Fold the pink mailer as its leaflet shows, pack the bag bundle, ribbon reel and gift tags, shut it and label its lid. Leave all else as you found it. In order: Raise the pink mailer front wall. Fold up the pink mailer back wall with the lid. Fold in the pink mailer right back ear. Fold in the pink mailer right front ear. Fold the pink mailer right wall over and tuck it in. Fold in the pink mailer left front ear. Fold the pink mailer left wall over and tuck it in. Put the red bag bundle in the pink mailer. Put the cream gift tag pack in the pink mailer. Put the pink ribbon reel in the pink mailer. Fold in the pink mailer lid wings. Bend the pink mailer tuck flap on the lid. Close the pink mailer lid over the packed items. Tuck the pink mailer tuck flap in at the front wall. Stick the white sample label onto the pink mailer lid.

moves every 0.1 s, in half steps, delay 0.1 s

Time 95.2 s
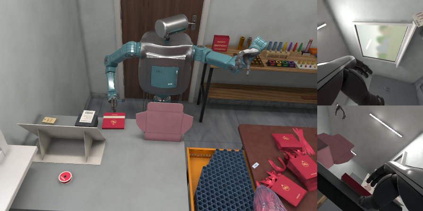C540 R440810603515531406504405469039t515520625i521573626m504574625e422774708 L617669528486554417577559525065t515493624i521413626m504413626e638713614

R511502454500512500500t500505500i500494500m500494500
R511502457500510500500t500505500i500494500m500495500
R509502465500508500500t500505500i500494500m500494500
R506502481t500505500i500494500m500494500
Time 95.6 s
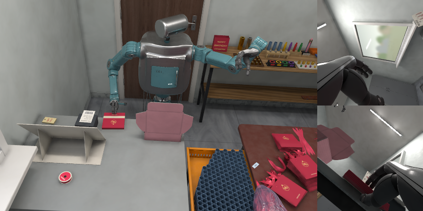C540 R443810594507531405502405469024t516526625i521564626m504566626e428780705 L617669528486554417576559525065t515493624i521413626m504413626e638713614

R502500494t500505500i500494500m500494500
Rt499505500i500499500m500497500
Rt500501499i500497499
Rt500509497i500492497m501496498
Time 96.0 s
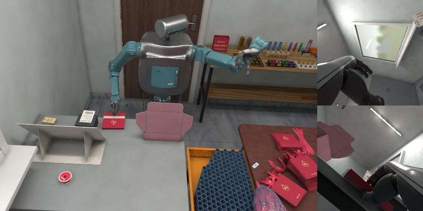C540 R443810591505531405501405469014t515531625i521561626m504561626e430782704 L617669528486554417576559525065t515493624i521413626m504413626e638713614

Rt501517494i499486495m501493497
Rt502523491i499483493m501491495
Rt502522492i499484494m500492496
hold
hold
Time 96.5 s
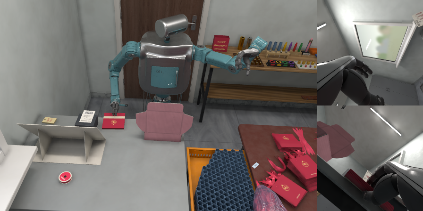C540 R443811591505531405501405469008t516534624i521557625m504558624e429782704 L617669528486554417577559525065t515493624i521413626m504413626e638713614

hold
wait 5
R500494500492502501500
R499486502480502499500
R500472506470500498500
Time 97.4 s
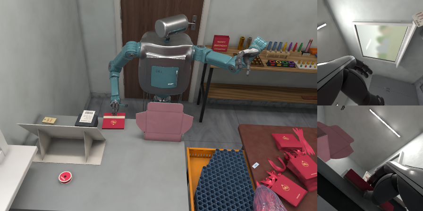C540 R443809591505526404501404474008t515535623i521557625m504558624e430783703 L617669528486554417577559525065t515493624i521413626m504413626e638713614

R499460510466500499500
R499456513469500499500
R501460511474500499500
R500476506484500500500
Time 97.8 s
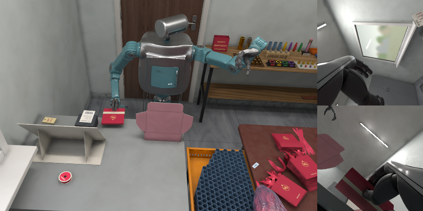C540 R443801594505505400500400495007t516536623i521558625m504558625e432785701 L617669528486554417577559525065t515493624i521413626m504413626e638713614

Ri499484493
hold
hold
R504484474
R509468447
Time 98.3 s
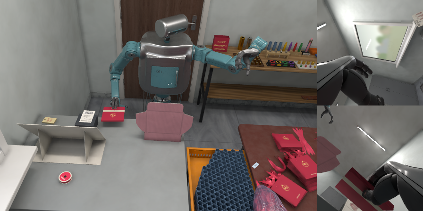C540 R443799594505500400500400500007t516536623i520558625m504558625e432785700 L617669528486554417577559525065t515493624i521413626m504413626e638713614

R516452427502498501500
R523444422507494504500
R540436439520486507500
R554434465532478512500
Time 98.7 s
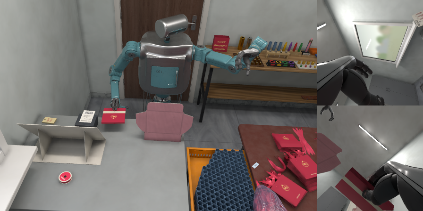C540 R446791582506501400500400499007t516536623i520558625m504558625e431788693 L617669528486554417577559525065t515493624i521413626m504413626e638713614

R563438489538472517500
R562444501540470519500
R561448506541468517500
R564450506539468516500
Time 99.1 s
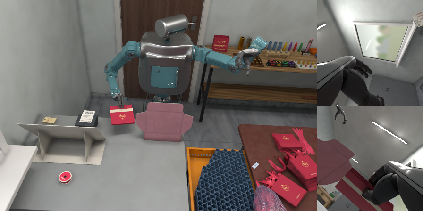C540 R457779576520525405512403477007t515536623i520558625m504558625e423782694 L617669528486554417576559525065t515493624i521413626m504413626e638713614

R564450503538468517500
R565452501537468516500e459482432
R566456497534466516500e451470404
R570462492531462516500e444450382
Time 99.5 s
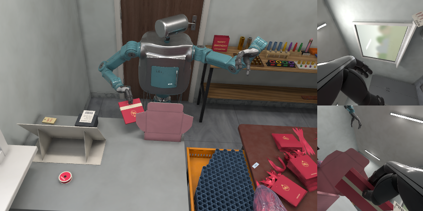C540 R473768577537557426534418454007t515536623i520558625m504558625e414777685 L617669528486554417576559525065t515493624i521413626m504413626e638713614

R570470484528458514500e453438371
R571480477523454510500e484458375
R570488471516452506500e515482380
R571494464510450504500e539502385
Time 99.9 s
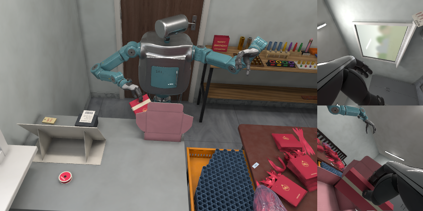C540 R489762575548574452556433452007t515536623i520558625m504558625e406767659 L617669528486554417577559526065t515493624i521413626m504413626e638713614

R570502460506448500500
R569506457503446497500
R569510457501448496500
R567512457500450497500
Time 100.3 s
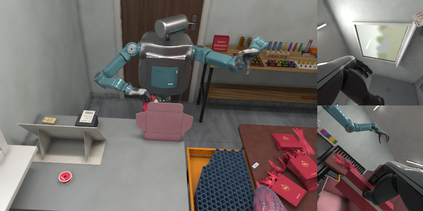C540 R502762570559577474570436470007t515536623i520558625m504558625e418769636 L617669528486554417577559526065t515493624i521413626m504413626e638713614

R558528463500458497500
R546546469500470497500
R530560478500484500500
R516564485t503518494i499483493m500494498
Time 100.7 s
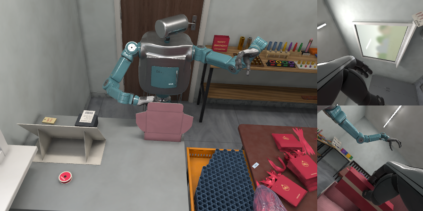C540 R517768562566575498575434496007t515536623i520558625m504558625e436770620 L617669528486554417576559526065t515493624i521413626m504413626e638713614

R508566488
R505562491
R502552494
R500542497
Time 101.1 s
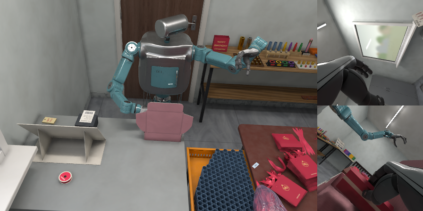C540 R519780559566575499575434498007t516536623i519558625m504558625e442774620 L617669528486554417577559525065t515493624i521413626m504413626e638713614

R492534501500500503500
R483528501500500506500
R482524500499500507500
R484520500500500506500
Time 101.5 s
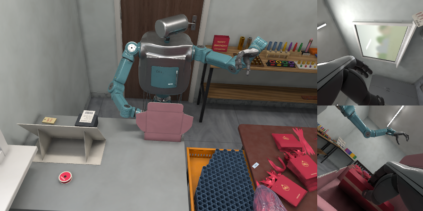C540 R518790559565576499576435498007t516535624i519557625m504557625e443776622 L617669528486554417576559525065t515493624i521413626m504413626e638713614

R492512501502500504500t502520492i501484493m501496498
hold
hold
hold
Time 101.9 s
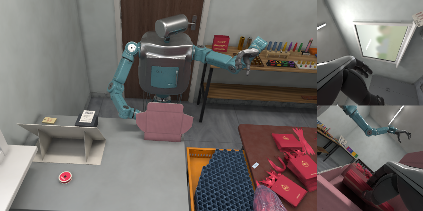C540 R516792559563578499578437498008t516534624i520556625m504557624e442776622 L617669528486554417577559525065t515493624i521413626m504413626e638713614

R503510500501500508500t501511496i500493497m500498499
R507518501500500516500t500501500i499500500m499500500
R513518501500500521500t500499500i500501500m500501500
R514518499502502523500i500502500m500502500
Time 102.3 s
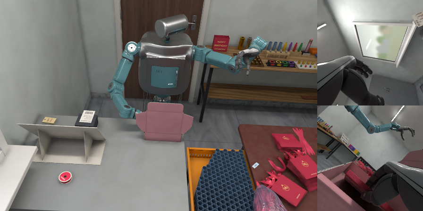C540 R516795559557582499582443498012t516530625i520557625m504558624e442775622 L617669528486554417577559525065t515493624i521413626m504413626e638713614

R514518499500502524500t500502499i500502500m500502500
R516522500500500524500t500502499i500502500m500502500e500484484
R513526501502500523500t500498499i500510500m500508500
R507528498501500520500t499493498i500517499m501514500
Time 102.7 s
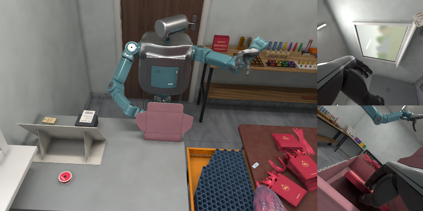C540 R519799559544590499590456497024t516523625i520561625m504563625e442773619 L617669528486554417577559525065t515493624i521413626m504413626e638713614

R503528500501500520500t499488498i501522499m501516500
R499524502501500520500t499481499i501523499m500520500
R494518500500500518500t500482500i501517500m500518500
R490512499500500516500t500489501i500509501m500511501
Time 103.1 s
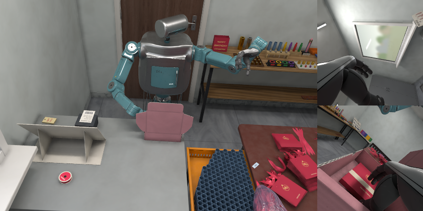C540 R518805559531595500595469497062t515508624i521587624m504584625e443771617 L617669528486554417576559525065t515493624i521413626m504413626e638713614

R490508499501500514500t500496501i500502501
R493506499501500514500m500501500
R497504500499500513500
R497504500499500513500
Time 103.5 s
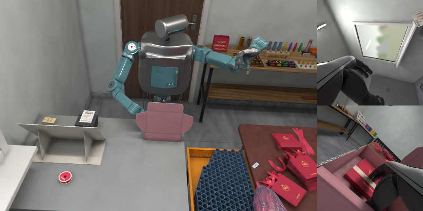C540 R516806559520598500598480497075t515502625i521592625m504592625e443769615 L617669528486554417577559525065t515493624i521413626m504413626e638713614

R497504500501500508500
R499502502502500507500
hold
R500502500
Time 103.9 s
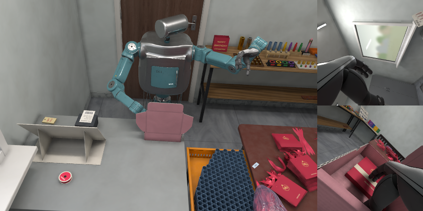C540 R516807559514599500599486496076t515502625i521592625m504593625e444767614 L617669528486554417577559525065t515493624i521413626m504413626e638713614

hold
hold
R496506499498500496500t500504500i500494500m500494501
R492508501498502490500t500509499i500489500m500489500
R489508501499502489500t500510500i500488500m500488500 L500500500
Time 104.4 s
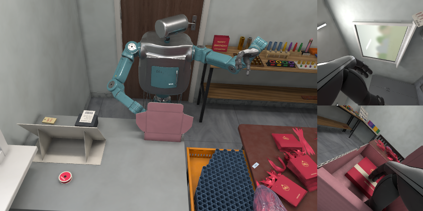C540 R515807559517599499599483497072t515503625i521588625m504591625e443768614 L617669528486554417576559525065t515493624i521413626m504413626e638713614

R492510501501500490500t500511500i500495500m500495500
R494510500501500490500t501504500i500497500m500495500
R493512502t500503500
Rt500498500i500499500m499500500
